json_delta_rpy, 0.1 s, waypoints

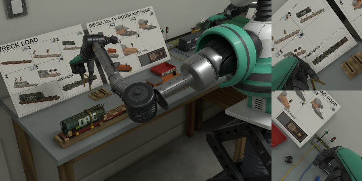R 488 -246 164, 13 3 -99, 95 27 13, 60, tips 15 9 124, 24 84 126, 6 85 125, -10 40 66, -21 39 60. L 530 446 143, 0 0 -100, -100 -4 0, 24, tips 15 -19 124, 14 -72 125, 6 -45 63, -10 -41 57, -22 -41 52. Base. Camera -579 1026 786, 70 -52 -50, -61 -79 -2

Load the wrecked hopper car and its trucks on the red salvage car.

{"right": {"position": {"x": 0.2, "y": 0.6, "z": 0.5}, "rotation": {"roll": 0.2, "pitch": 0.2, "yaw": -0.4}, "thumb": {"thumb_x": -0.1, "thumb_y": 0.1, "thumb_z": 0.0}, "index": {"index_x": 0.0, "index_y": -0.2, "index_z": 0.0}, "middle": {"middle_x": 0.0, "middle_y": -0.2, "middle_z": 0.0}, "ring": {"ring_x": 0.0, "ring_y": 0.0, "ring_z": 0.1}, "little": {"little_x": 0.6, "little_y": 0.3, "little_z": -0.9}}, "left": {"position": {"x": -61.5, "y": 66.3, "z": 6.1}, "rotation": {"roll": 0.1, "pitch": 0.5, "yaw": 0.1}, "grip": 0.10, "thumb": {"thumb_x": 0.9, "thumb_y": -21.2, "thumb_z": -5.0}, "index": {"index_x": 2.9, "index_y": 20.2, "index_z": -5.0}, "middle": {"middle_x": 0.0, "middle_y": -0.2, "middle_z": -0.4}, "ring": {"ring_x": -1.0, "ring_y": -2.0, "ring_z": -1.0}, "little": {"little_x": 0.0, "little_y": -1.0, "little_z": -1.0}}}
